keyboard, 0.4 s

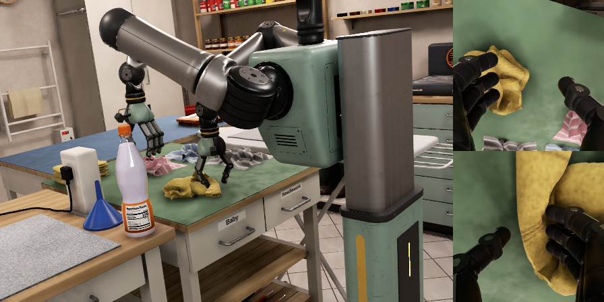R -86 461 1505, -1 100 0, -98 -1 -18, 38, tips 0 -29 145, 23 27 147, 0 27 147, -23 27 147. L -293 326 1460, 0 100 0, -84 0 55, 66, tips 0 43 145, 23 -41 147, 0 -41 147, -23 -41 147. Base. Camera 1347, -2 24 97, 99 10 0

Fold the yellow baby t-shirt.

R> a1 f4 w1 x1
